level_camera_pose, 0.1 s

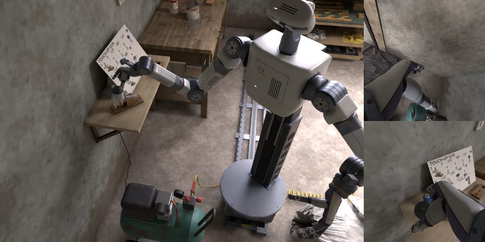R -373 965 1148, -58 76 -28, -43 0 90, 72, tips 15 -12 123, 15 106 124, 7 44 74, -10 40 66, -21 39 60. L 328 863 373, -88 47 10, -15 -46 87, 96, tips 15 12 123, 21 -106 124, 4 -106 125, -13 -107 122, -28 -104 102. Base. Camera 1215, -3 74 67, 100 3 0
R407741537442576472457500590072t500500500i500500500m500500500r500500500l500500500 L582716343412547510485454587096t500500500i500500500m500500500r500500500l500500500 B500500500

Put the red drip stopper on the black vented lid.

R409745544444579475461501592051t500517499i500488502m500499499
